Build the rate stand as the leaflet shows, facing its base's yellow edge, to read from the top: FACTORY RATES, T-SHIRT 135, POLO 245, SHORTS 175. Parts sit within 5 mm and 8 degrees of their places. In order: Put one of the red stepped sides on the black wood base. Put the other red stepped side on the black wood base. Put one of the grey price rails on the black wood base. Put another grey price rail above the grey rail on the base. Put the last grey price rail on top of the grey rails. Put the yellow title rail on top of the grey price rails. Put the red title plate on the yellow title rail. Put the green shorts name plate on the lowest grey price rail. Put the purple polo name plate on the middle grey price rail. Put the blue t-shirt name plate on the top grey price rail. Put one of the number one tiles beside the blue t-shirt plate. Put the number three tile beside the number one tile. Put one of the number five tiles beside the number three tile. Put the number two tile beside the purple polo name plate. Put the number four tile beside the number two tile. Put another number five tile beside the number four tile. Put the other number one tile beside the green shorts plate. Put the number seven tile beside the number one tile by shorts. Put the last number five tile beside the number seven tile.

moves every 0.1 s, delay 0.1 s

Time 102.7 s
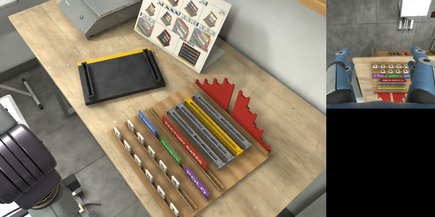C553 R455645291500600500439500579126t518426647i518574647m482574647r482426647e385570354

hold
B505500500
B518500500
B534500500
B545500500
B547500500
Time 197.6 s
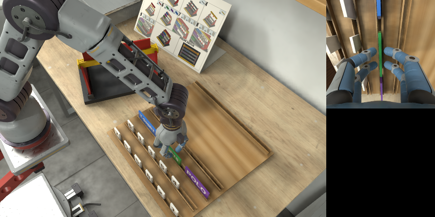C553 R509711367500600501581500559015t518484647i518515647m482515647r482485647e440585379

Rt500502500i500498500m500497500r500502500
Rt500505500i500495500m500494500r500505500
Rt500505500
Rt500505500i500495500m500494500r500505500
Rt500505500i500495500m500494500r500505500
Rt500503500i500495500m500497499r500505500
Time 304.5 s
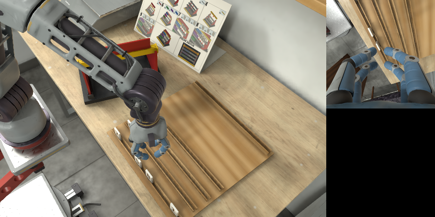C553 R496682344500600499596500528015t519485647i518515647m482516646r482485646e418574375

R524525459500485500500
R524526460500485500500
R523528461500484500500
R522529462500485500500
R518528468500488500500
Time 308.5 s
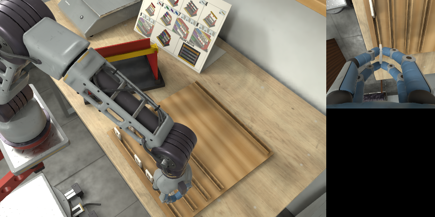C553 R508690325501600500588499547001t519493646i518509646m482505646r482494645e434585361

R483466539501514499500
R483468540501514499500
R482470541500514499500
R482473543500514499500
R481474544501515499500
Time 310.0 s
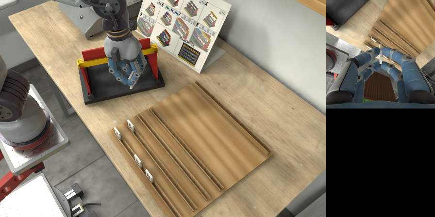C553 R476650399509600497594490466001t519493646i518509646m482505646r482494645e379565391

R479491549502515499500
R480493550502515498500
R480495550502514498500
R479497550502514499500
R479501550502514499500
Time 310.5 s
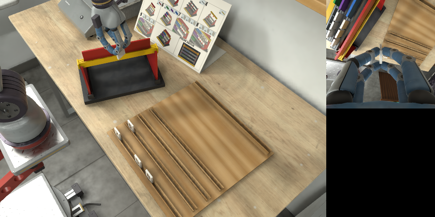C553 R465647425512599497581488442001t519493646i518509646m482505646r482494645e374565388

R479504550502514498500
R479508549503514498500
R480513548503514499500
R481519547503514499500
R481524546502514499500
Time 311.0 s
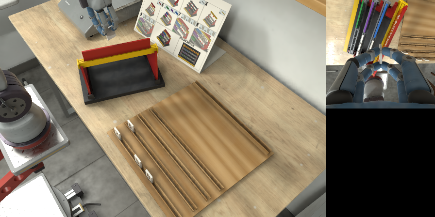C553 R453652451515599497562488423001t519493646i518509646m482505646r482494645e379565390

R482530541502514499500
R485536537503514498500
R488542531503514498500
R490547525503514498500
R493549518503513499500
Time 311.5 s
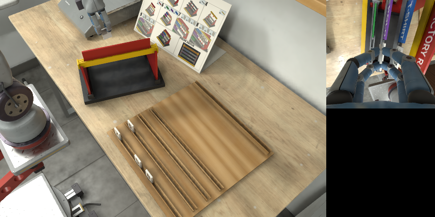C553 R446672470517598496539489409001t519493646i518509646m482505646r482494645e388566404

R494549511503511499500
R497542506502507499500
R498530502501504499500
R500516500
R500505500
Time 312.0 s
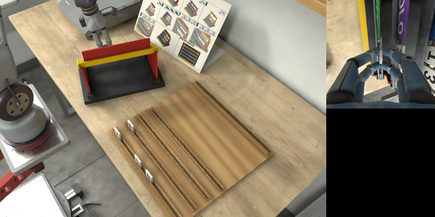C553 R444691473518598496528491404001t519493646i518509646m482505646r482494645e394569414

hold
hold
R501504501499498500500
R502509502498497500500
R502510502
R500507501
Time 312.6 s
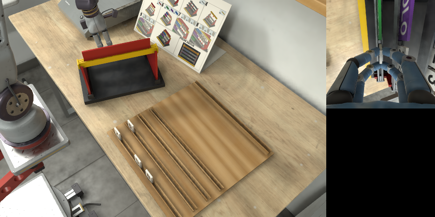C553 R444694474518598495530490405001t519493646i518509646m482505646r482494645e396570417

R498505499
R497503499500500501500
R499502500499500505500
R503503502497500509500
R506505502497500510500
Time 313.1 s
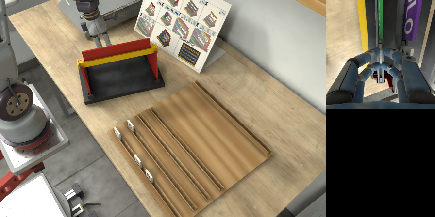C553 R444696474513599494531490405001t519493646i518509646m482505646r482494645e398571420

R506506502497500509500
R504504501498500506500
R502503501
hold
hold
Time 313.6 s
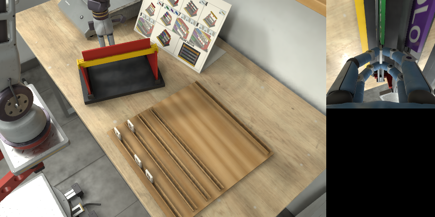C553 R446698474502599490532490406001t519493646i518509646m482505646r482494645e403573423

hold
R500501500t500506498i500491497m500492497r500507497
Rt500501500i500499500m500499500r500501500
Rt500499500i500501500m500501500r500499500
hold
Rt500499499i500500499m500501499r500499499
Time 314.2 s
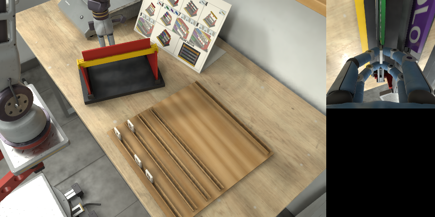C553 R446698474502599490532490406005t519491647i518511647m482507646r482492646e403573423

Rt500499500i500501500
Rt500495500i500504500m500504500r500496500
Ri500504500r500497500
Rt500497500m500505501r500497501
Ri500500499r500497501
R500494500t500498500i500501500m500504500r500496501
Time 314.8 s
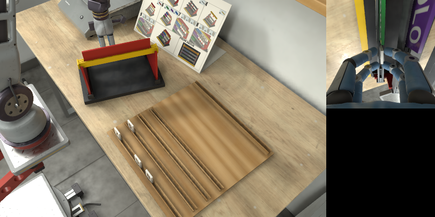C553 R446698474502599490532490406013t519486647i518515647m482511646r482489646e403573424

R500483499500499500500
R500469499500495500500m500503500
R501457498500490501500
R501451496501485502500r500499500
R501451493501482502500
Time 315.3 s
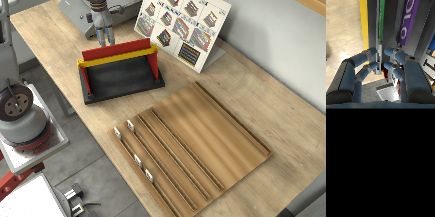C553 R446683473503600491542490410016t519485647i518516646m482515646r482485647e396569414

R502453489500481502500
R504455484500481502500
R505458477500482502500
R505462471500481502500
R506470464500481502500
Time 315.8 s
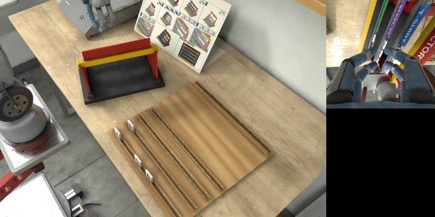C553 R447659465502600493571493430016t519485647i518516646m482516646r482485647e387565400

R508479459500481502500
R509489455500481502500
R508498453500481502500
R508506452500481501500
R509512453500481501500
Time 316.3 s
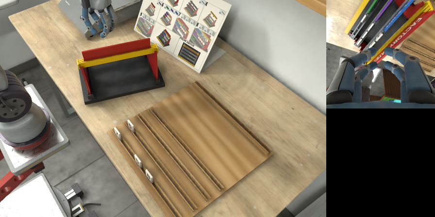C553 R451651444501600495590497456016t519485647i518516646m482516646r482485647e379565390

R508517455500481501500
R508520456500481501500
R508523457500481501500
R508526459500481501500
R507528460500480500500
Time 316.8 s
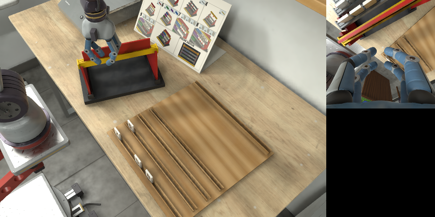C553 R456662417500600497600500493016t519485647i518516647m482516646r482485647e374565389

R507530461501480500500
R506531463501481500500
R506533465500481501500
R506535466500481500500
R507537468500481500500
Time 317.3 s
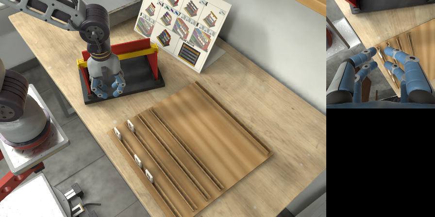C553 R460679397500600499596500529016t519485647i518516647m482516646r482485647e382565391

R505539471500481500500
R505541474500481500500
R504538480500484500500
R502533487500490500500
R501523494
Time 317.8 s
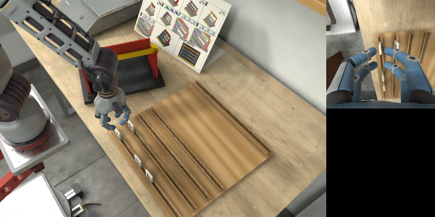C553 R462700383499600500582500557016t519485647i518516647m482516646r482485647e401567388

R500511498
hold
hold
R500499500500499500500
hold
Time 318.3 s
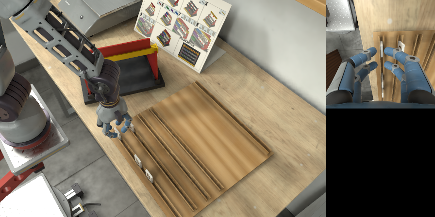C553 R463704382500600500581500559016t519485647i518516647m482516646r482485647e404568388

R500500500
R501503501
R501508503
R501511503
R500511501
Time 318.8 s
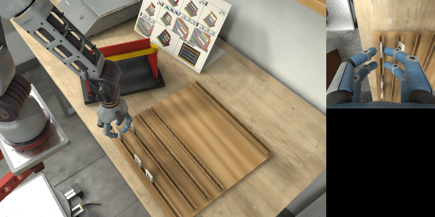C553 R463706383500600500580500559016t519485647i518516647m482516646r482485647e407568388

R500510500
R500509500
R501507500
hold
hold
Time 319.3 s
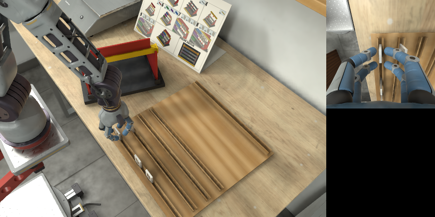C553 R463711383500600500580500559016t519485647i518516647m482516646r482485647e411570388

Rt500502500i500498500m500498500r500502500
Rt500505500i500495500m500495500r500505500
hold
Rt500505500i500495500m500495500r500505500
Rt500505500i500495500m500495500r500505500
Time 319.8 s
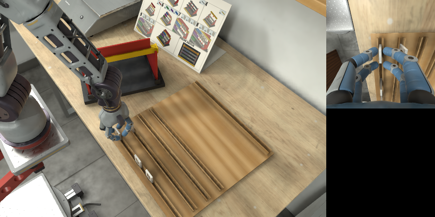C553 R463711383500600500580500559007t519489647i518512647m482511647r482489647e411570388

Rt500505500i500495500m500495500r500505500
Rt499500500i500500499m500495500r500505500
Rt500503498i500494497m500497498r500503498
Rt500508496i500488495m500491495r500509495
Rt500512494i500483492m500486492r500514492
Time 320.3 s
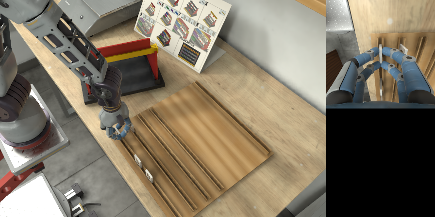C553 R463711383500600500580500559003t519491647i518510647m482507646r482493646e411570388

Rt500512494i500483492m500485492r500515492
Rm500486493r500514493
hold
hold
R500488500500501499500
R499475501500502499500
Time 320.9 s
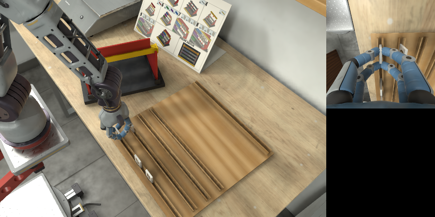C553 R463710383500600500581500559001t519492646i518509646m482506645r482495645e409569388

R498462505500507499500
R497455511500514499500
R494452517500518499500
R493455521500519499500
R492457525500519498500
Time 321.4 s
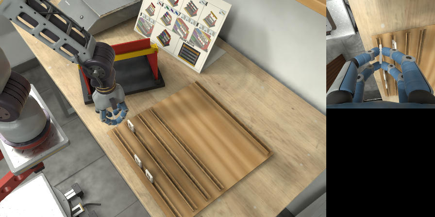C553 R461688389502600499591498540001t519492646i518509646m482506645r482495645e385565391

R491459528501519498500
R490461531501519499500
R489463533501519499500
R489465536501519498500
R488467537502520498500
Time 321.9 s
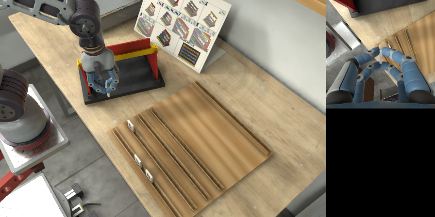C553 R456666405506600498600494506001t519492646i518509646m482506645r482495645e366566387

R487470539502520499500
R487472541502519499500
R487476543502519498500
R486479544502519498500
R486484546502519498500
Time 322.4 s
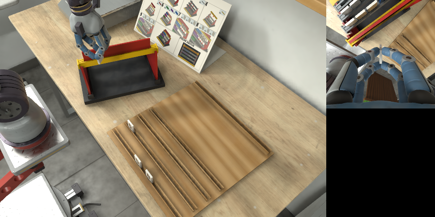C553 R448651427510600498595490470001t519492646i518509646m482506645r482495645e364566381

R486489548502519498500
R485496549503519499500
R484504548503520499500
R486515545503520498500
R487525542503519498500
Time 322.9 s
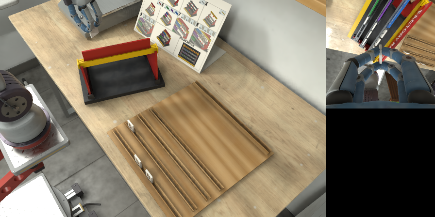C553 R441648449512599498580489441001t519492646i518509646m482506645r482495645e372565382

R489535535503519498500
R491542528503519498500
R493547521504519498500
R495549515504519498500
R496550510503518498500
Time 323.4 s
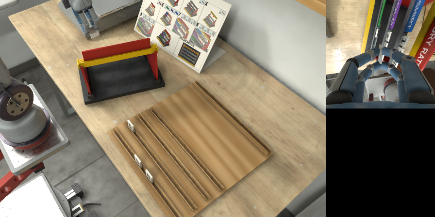C553 R435669468516599497550490414001t519492646i518509646m482506645r482495645e383565398

R497549506503516498500
R498542503503512498500
R499532501502507499500
R500518500501503500500
hold
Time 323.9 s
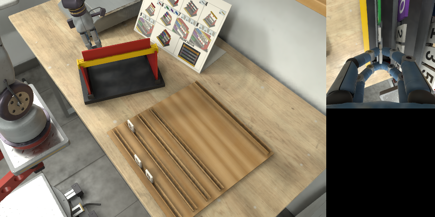C553 R434690470518598497530492405001t519492646i518509646m482506645r482495645e389567409

hold
hold
R501503501500500499500
R502506503
R502508502499500499500
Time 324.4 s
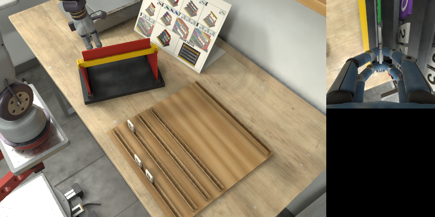C553 R435693471518598497529492405001t519492646i518509646m482506645r482495645e390567411

R501507500
R498505499
R497503499500500501500
R499502501499500505500
R504503502498500509500
